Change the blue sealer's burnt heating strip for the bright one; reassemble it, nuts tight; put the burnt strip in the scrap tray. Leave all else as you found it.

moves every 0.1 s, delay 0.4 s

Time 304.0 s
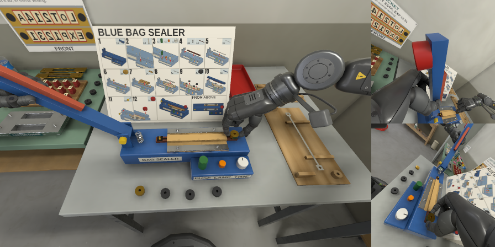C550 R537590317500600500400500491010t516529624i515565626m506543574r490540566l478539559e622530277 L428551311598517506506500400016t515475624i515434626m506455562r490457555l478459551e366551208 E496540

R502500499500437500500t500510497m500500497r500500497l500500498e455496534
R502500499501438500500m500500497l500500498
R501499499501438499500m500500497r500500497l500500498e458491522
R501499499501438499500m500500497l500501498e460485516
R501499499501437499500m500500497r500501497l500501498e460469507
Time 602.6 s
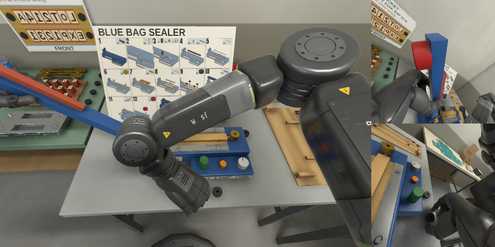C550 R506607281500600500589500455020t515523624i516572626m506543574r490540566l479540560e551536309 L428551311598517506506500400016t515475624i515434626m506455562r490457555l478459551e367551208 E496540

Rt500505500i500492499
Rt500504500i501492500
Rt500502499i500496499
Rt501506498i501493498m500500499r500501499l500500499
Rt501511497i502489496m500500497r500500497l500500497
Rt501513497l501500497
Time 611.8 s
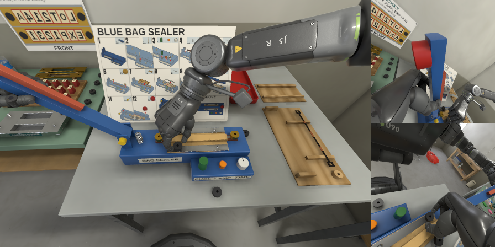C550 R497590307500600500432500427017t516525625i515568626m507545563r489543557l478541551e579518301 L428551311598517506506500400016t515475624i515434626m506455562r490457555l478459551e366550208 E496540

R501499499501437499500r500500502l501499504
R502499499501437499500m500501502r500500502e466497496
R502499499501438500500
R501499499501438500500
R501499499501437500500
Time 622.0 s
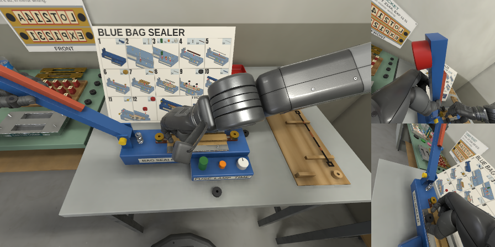C550 R497590308500600500420500560017t515524624i516569625m506544574r490541566l478539560e593521297 L428551311598517506506500400016t515476624i515434626m506455562r490457555l478459551e366551208 E496540

Rt500503500i500497500
R501500499t500504500i500492500
Ri500496500
R501500499500503500500t500499500i500496500
R501499499500519500500t500501500e489500506
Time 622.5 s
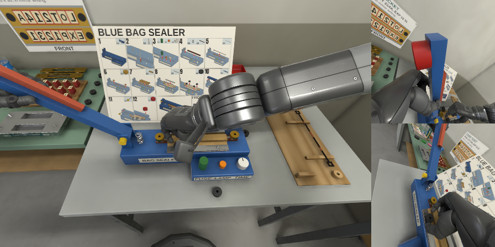C550 R497590308500600500420500560016t515525624i516569625m506544574r490541566l478539560e594521297 L428551311598517506506500400016t515476624i515434626m506455562r490457555l478459551e366551208 E496540

R501499499500538500500t500506499i500495499m500500499r500500499l501500498
R500500499500550500500t501509498i501492498m500500497r500500497
R500499499500557500500t501509498i501491497l501501497e440480510
R501499499500561499500t502510498m500500497r500500497
R501499499500562499500i501491497m500500497r500500497l501500498
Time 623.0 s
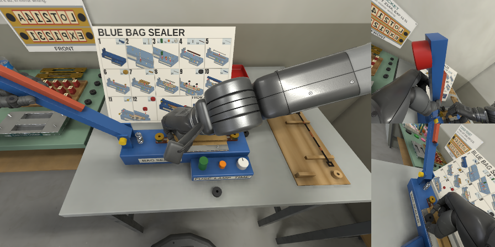C550 R497590308500600499439500579011t515528624i516563625m507544574r490541565l478539559e589520299 L428551311598517506506500400016t515476624i515434626m506455562r490457555l478459551e366551208 E496540

R501499499500563499500m500500497l500500498e441496503
R501499500500563500500m500500497r500500497l500500498
R500499499500563499500t504510497m500500497l500500498e455501498
R500500499500562499500m500500497r500501497l500501498
R500499500500563500500e480523508
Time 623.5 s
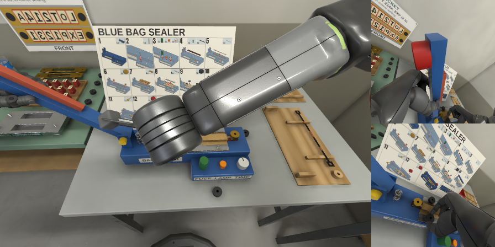C550 R497590308500600499530501596009t513529624i515562625m507544569r490541561l479540556e565514302 L428551311598517506506500400016t515476624i515434626m506455562r490457555l478459551e367551208 E496540

R501500500499564500500t504508498m500500497r499501498l500501498
R501500500499563500500
R500500500500563500500e504520508
R500500500500562501500m500501499r500501499l500501499
R501500500500564501500
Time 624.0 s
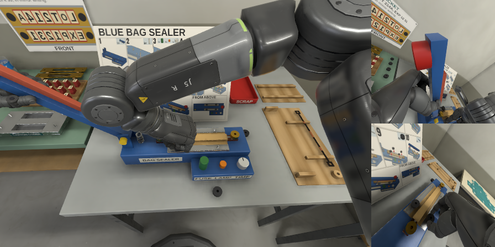C550 R498590308500600500599500515008t514530623i515563625m507544565r490541558l479541553e546518303 L428551311598517506506500400016t515476624i515434626m506455562r490457555l478459551e367551209 E496540

R501500500500563501500
R500500501499564501500e538500501
R501499501500563501500
R501499501500564501500
R501499501500564502500
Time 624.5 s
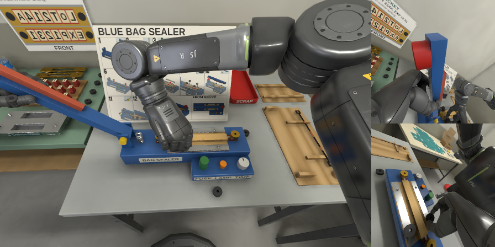C550 R498590307501600501547500412009t515531623i515564625m507545563r490542556l478542551e554527307 L428551311598517506506500400016t515476624i515434626m506455562r490457555l478459551e367551208 E496540

R501499501500564502500e549481482
R501499501500564501500
R500499501501564501500
R500499500501562502500
R500499499501561502500 Lt502485497
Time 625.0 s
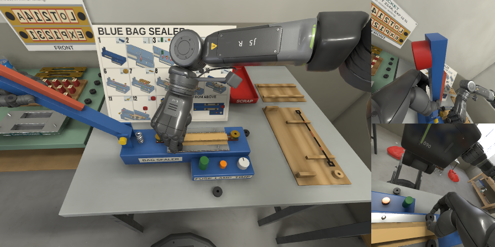C550 R497590307501600500441501419008t516531623i515564625m507545563r490542556l478542551e578522303 L428551311598517506506500400016t515476624i515434626m506455562r490457555l478459551e366550208 E496540

R501498500500550502500
R501498500500527501500
Rt500506499i501493498r500501500
Rt500504499i500495499m500499502r500500501l501499501
hold
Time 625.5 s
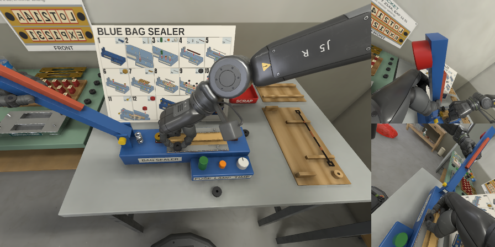C550 R497590307501600500401501511009t516530623i515562625m507545563r490542556l478542551e581496286 L428551311598517506506500400016t515475624i515434626m506455562r490457555l478459551e366551208 E496540

Ri500496499m500499503r500499502l501499502
Rt500502500i500498500m500500501r500500501l500500501
Rt500500501i500499500m500501499r500501499l500501499
Rt500499500i500501500m500500498
Rt500498500i500501500m500500498
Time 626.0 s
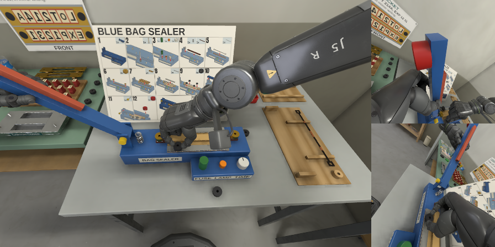C550 R497589307500600500402500519007t516530623i516561625m507544564r490542557l479541552e578493283 L428551311598517506506500400016t515475624i515434626m506455562r490457555l478459551e366551208 E496540

Rt500498500i500502500m500500499
Rt500497500i500503500
Rt500497500i500503500
Ri500503500
Rt500499500m500500503r500499502l500499501
Rt500499500i500503500m500499506r500498504l500498504
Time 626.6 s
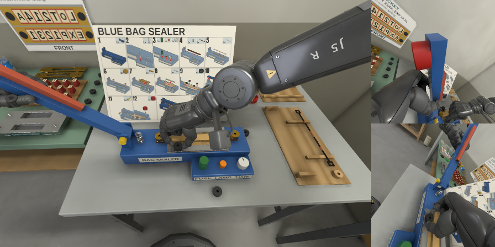C550 R497590307500600500402500519012t515527624i516564625m507544563r490543557l478542551e578493283 L428551311598517506506500400016t515475624i515434626m506455562r490457555l478459551e366551208 E496540

R501499499500488500500r500499504l501498505e511514511
R500499499500465500500i500502500m499500506r500499503l500499504
R502499501500447500500m499500506r500500502l500500503
R504500502500440500500i500501500r500500502l500500502
R502499501500438500500t500499500r500500502
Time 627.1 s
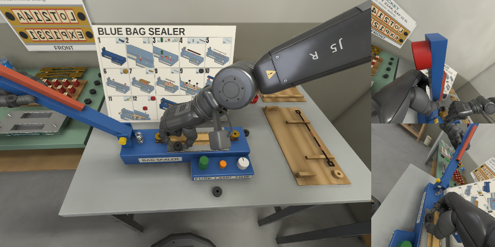C550 R497590307500600500402500518015t515525624i516568625m507544567r490541559l478540554e578493283 L428551311598517506506500400016t515475624i515434626m506455562r490457555l478459551e366551208 E496540

R499499499500437500500r500500502l500500501
R500499498500438500500r500500502l500500501
R501499498500437500500r500500502e448515516
R501499499500437500500
R501499499500436499500r500499501
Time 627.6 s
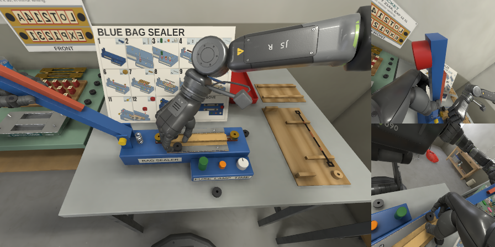C550 R497590308500600500438501422017t515524624i516570625m506543574r490541563l478540558e579522303 L428551311598517506506500400016t515475624i515434626m506455562r490457555l478459551e366551208 E496540

R501499499501438499500r500499501l501499501e452501501
R500499498501437499500
R500499499501438500500e466485492
R501500499501437499500
R501499499501438499500
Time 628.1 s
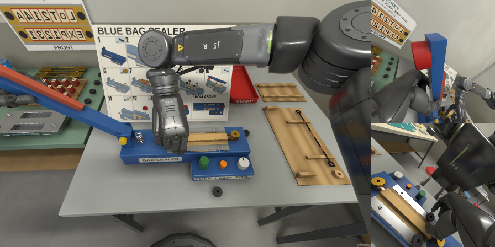C550 R497590307499600499534500406018t515524624i516570625m506543574r490540565l478540559e560527307 L428551311598517506506500400016t515475624i515434626m506455562r490457555l478459551e367550208 E496540

R501499499501438500500e495489495
R501498499501438500500e500474489
R501498499500437500500e509470488
R501498498500437500500
R501499499500437500500
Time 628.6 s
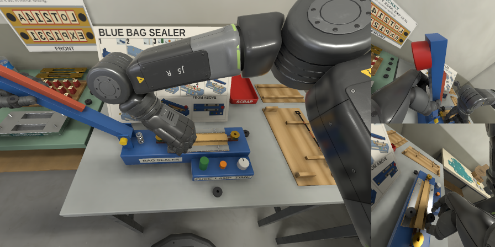C550 R497590308500600499599500490018t515524624i516570625m506543574r490540566l479539560e546523305 L428551311598517506506500400016t515475624i515434626m506455562r490457555l478459551e367551208 E496540

R501500499500438500500
R501499499500439500500
R501498499500438500500
R501498499500438501500
R501499499501440501500
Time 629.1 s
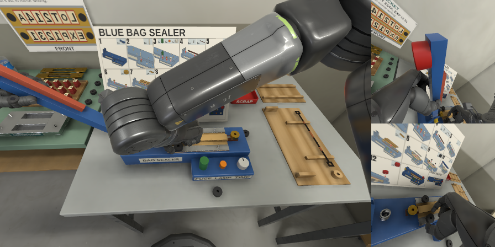C550 R497590308500600499552500586018t515524624i516570625m506543574r490540566l479539560e554514302 L428551312598517506506500400016t515475624i515434626m506455562r490457555l478459551e367551209 E496540

R502499499501446501500
R501499500500452501500
R501499501500468501500e524509492
R501499501500487501500
hold
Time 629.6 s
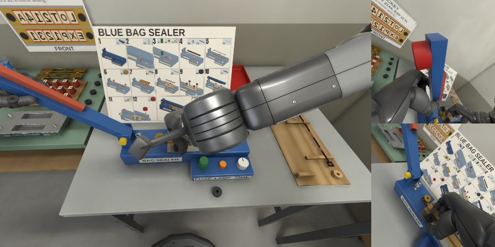C550 R497590307501600500440500580018t515524624i516570625m506543574r490540566l479539560e588521300 L428551311598517506506500400016t515475624i515434626m506455562r490457555l478459551e366551208 E496540

R501500499
hold
hold
R501500498t500503500i499497500
R501500497t500509500i500492500
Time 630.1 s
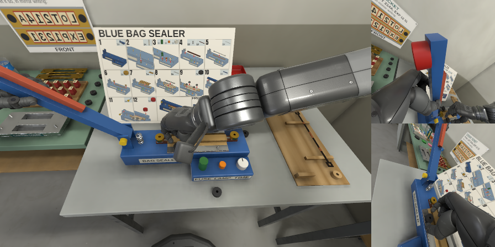C550 R497590308500600500420500560018t515524624i516570625m506543574r490540566l479539560e594524298 L428552312598517506506500400016t515475624i515434626m506455562r490457555l478459551e366551209 E496540

Rt500502500i500499500
R501499499500503500500t501506499i501494499m500500498r500501498l500501498
R501500499500519500500t501509497i501491497m500500497r500500497l501500497e487499506
R501500499500538499500t501510498i501490498m500500497l501500497
R500499499500551500500m500500497r500500497l501500497
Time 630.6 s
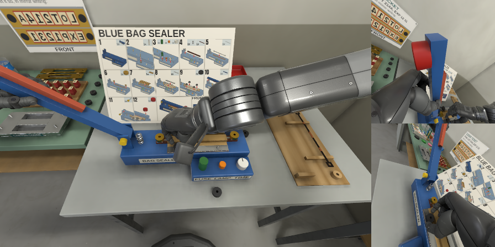C550 R497591307500600500420500560011t515529624i515566625m506543574r490540566l479539560e594524298 L428552312598517506506500400016t515475624i515434626m506455562r490457555l478459551e366551209 E496540

R500499499500558500500m500500497r500500497
R501500500500561500500t502509498i501491498m500500497l500500498e437485510
R501500500500562499500t503510497i501490497m500500497r499500497l500500498
R501500499500563499500m500500497l500500498
R501500499500562499500e448494498
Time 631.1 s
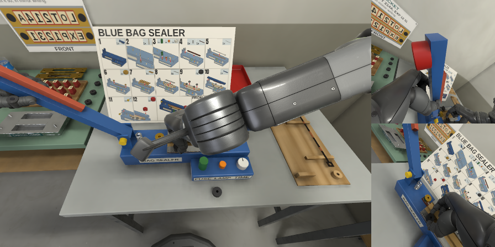C550 R497590307500600499475501597008t514531624i516564625m506543569r491540562l479539555e578520303 L428551312598517506506500400016t515475624i515434626m506455562r490457555l478459551e366551208 E496540

R502500499499563499500t503506499i501494499m500500497r500501498l500501498e453485490
R501500499500563500500e466496495
R501500499500562500500m500501500r500502499l500501500e480523508
R501500499499563500500e492535514
R502501499499563500500t501504499i500493498r500501501
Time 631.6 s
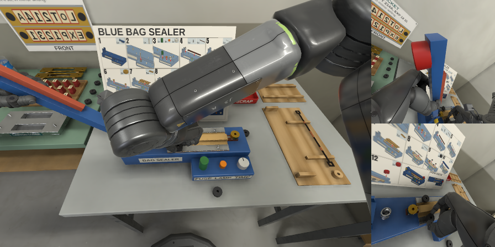C550 R497590307500600500576500565008t515531624i516563625m506544565r490540559l479540553e550514302 L428551311598517506506500400016t515475624i515434626m506455562r490457555l478459551e367551208 E496540

R501501499500562500500m500500502l500500501
R501500499500563500500i500494498r500500501
R501500499499562501500
R501501499499563501500
R501501499500563501500e537499501
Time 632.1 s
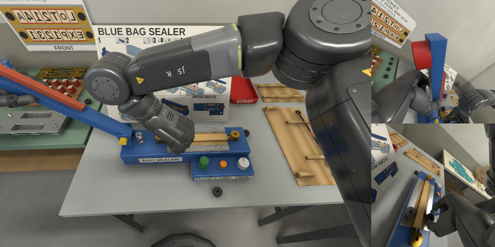C550 R498590307501600500591500459008t515531624i516564625m506544565r490542558l478541553e546525306 L428551311598517506506500400016t515475624i515434626m506455562r490457555l478459551e367551208 E496540

R501500499500563500500
R501500499500562501500
R501500500500563501500
R501500500500563501500e549481482
R501500500501562501500
